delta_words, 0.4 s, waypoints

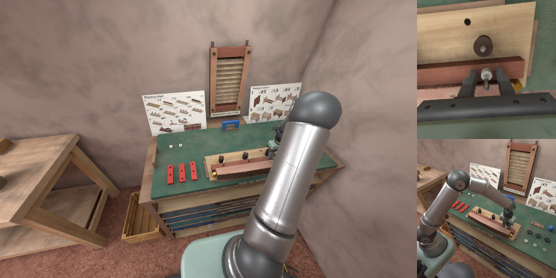R 380 636 520, 0 100 0, 98 0 18, 36. Base. Camera 718, 0 69 72, 100 0 0

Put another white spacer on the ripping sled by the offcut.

R left 17 up 55 away 5 tipaway 0 B500500500
